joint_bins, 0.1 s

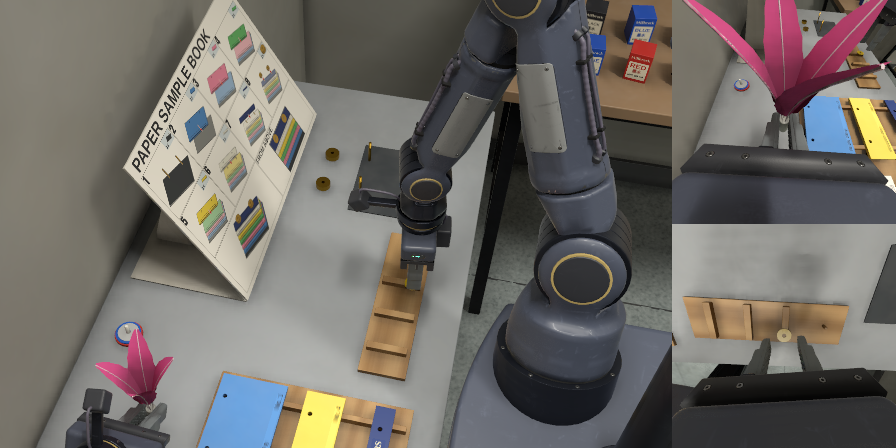R joints 4 20 -23 139 -37 18 3, 269 -299 56, 0 0 -100, 14 -99 0, 38. L joints 34 73 57 78 -24 52 -82, 556 31 104, -4 -82 -57, -100 5 0, 12. Torso joints 531. Base. Camera 208 493 1134, 14 -61 -78, -98 -22 0

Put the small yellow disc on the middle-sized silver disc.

127 132 124 128 129 122 134 81 128 128 128 128 128 128 128 0 128 128 128 128
